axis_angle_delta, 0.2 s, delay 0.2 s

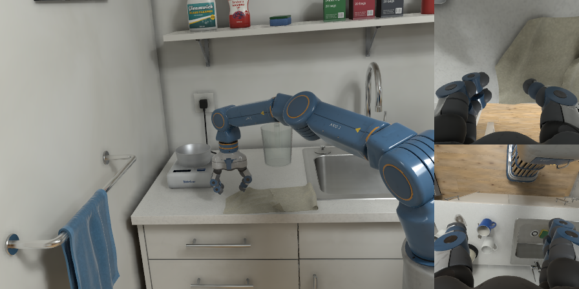R 357 -221 1279, 0 0 -100, 0 100 0, 115, tips 0 -72 116, 15 70 117, -15 70 117. L 507 593 968, -1 1 -100, 5 -100 -1, 47, tips 0 36 116, 15 -34 117, -15 -35 118. Camera -790 423 1514, 94 15 -30, 13 -99 -8

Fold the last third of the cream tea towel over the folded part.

right position: 0.0 0.0 0.0
left position: 0.1 0.0 -3.2; gripper: 4.8; thumb: 0.0 0.0 0.0; index: 0.0 0.0 0.0; middle: 0.0 0.1 0.0
